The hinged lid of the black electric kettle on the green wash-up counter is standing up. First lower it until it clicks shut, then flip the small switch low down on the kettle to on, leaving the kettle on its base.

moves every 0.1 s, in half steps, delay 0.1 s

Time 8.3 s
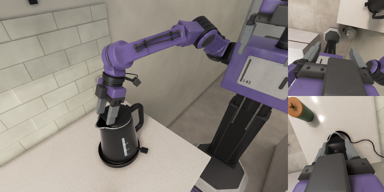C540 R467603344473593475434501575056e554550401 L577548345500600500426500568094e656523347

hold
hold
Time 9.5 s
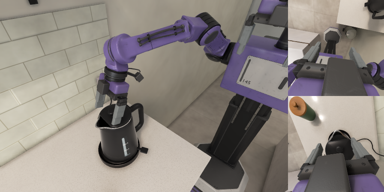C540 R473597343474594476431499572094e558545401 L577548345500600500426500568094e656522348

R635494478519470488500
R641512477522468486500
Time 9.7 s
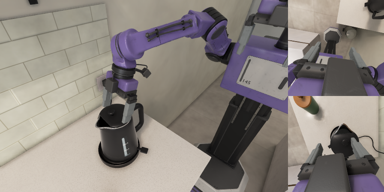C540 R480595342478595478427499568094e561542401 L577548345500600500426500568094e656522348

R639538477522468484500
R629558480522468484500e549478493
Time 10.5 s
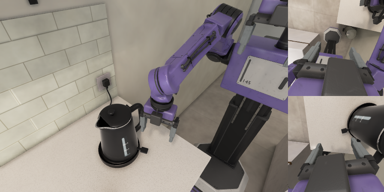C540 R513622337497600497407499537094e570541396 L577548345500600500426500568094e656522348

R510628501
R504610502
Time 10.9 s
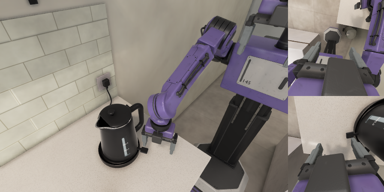C540 R514639337500600500405500532094e567547393 L577548345500600500426500568094e656522348

R500532500
hold
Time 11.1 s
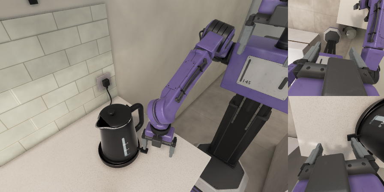C540 R514644337500600500405500532094e566549392 L577548345500600500426500568094e656522348

hold
hold
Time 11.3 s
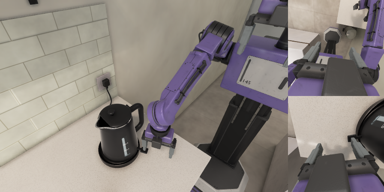C540 R514645337500600500405500532094e566551391 L577548345500600500426500568094e656522348

hold
R500506500
R500516500
R502530500
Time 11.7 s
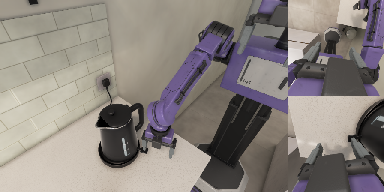C540 R514645337500600500405500532094e566551391 L577548345500600500426500568094e656522347

R502536500
R502536500
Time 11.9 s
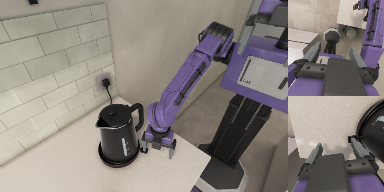C540 R514647337500600500405500532094e565551391 L577548345500600500426500568094e656522347

R500532500
R500522500
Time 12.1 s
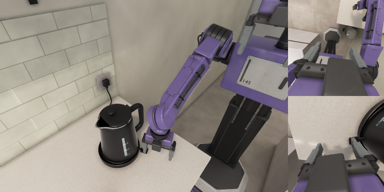C540 R515650337500600500405500532094e565553390 L577548345500600500426500568094e656522347

hold
hold
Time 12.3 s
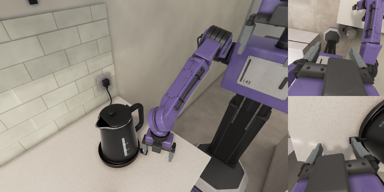C540 R515652337499600500405499532094e564554390 L577548345500600500426500568094e656522347

hold
R500506500500500498500
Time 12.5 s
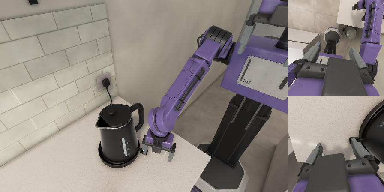C540 R515652337499600500405499532094e564554389 L577548345500600500426500568094e656522347

hold
R500500500
R500492498
R504476498
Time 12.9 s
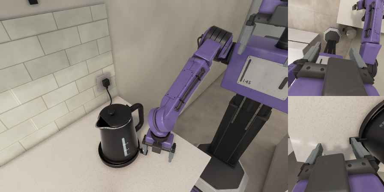C540 R515652337499600500405499532094e565554389 L577548345500600500426500568094e656522347

R508452497
R519428494
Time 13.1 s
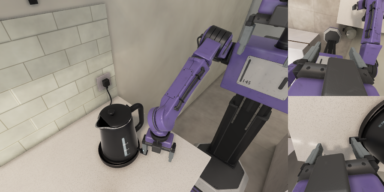C540 R515651337500600500405500532094e565554390 L577548345500600500426500568094e656522347

R533408490e524448521
R544406485e528446523
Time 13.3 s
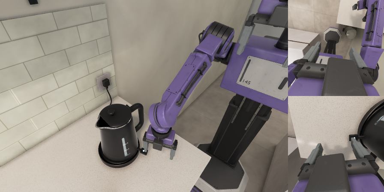C540 R517643336500600500405500532094e567549391 L577548345500600500426500568094e656522347

R548414483e523450525
R542432486e516462522
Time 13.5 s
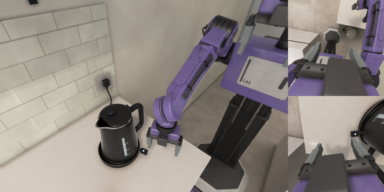C540 R520637335500600500405500532094e568546393 L577548345500600500426500568094e656522347

R533454490e510474517
R521472492
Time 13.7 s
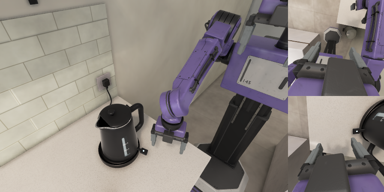C540 R523632334500600500405500532094e570543394 L577548345500600500426500568094e656522347

hold
R504494498
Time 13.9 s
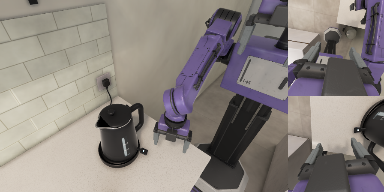C540 R525629334500600500405500532094e571541396 L577548345500600500426500568094e656522348

hold
hold
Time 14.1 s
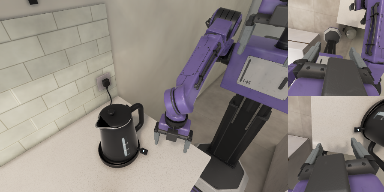C540 R525629333500600500405500532094e571541396 L577548345500600500426500568094e656522348

hold
hold
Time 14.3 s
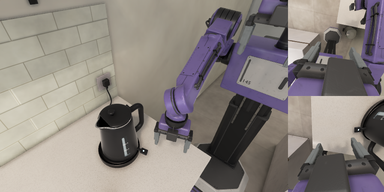C540 R525629333500600500405500532094e571541396 L577548345500600500426500568094e656522348

hold
hold
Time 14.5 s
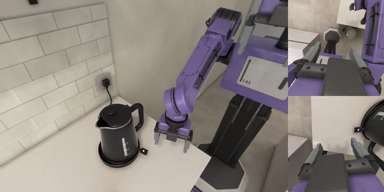C540 R525629333500600500405500532094e571541396 L577548345500600500426500568094e656522348

hold
hold
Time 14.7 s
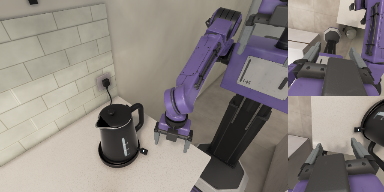C540 R525629333500600500405500532094e571541396 L577548345500600500426500568094e656522348

hold
hold
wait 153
done
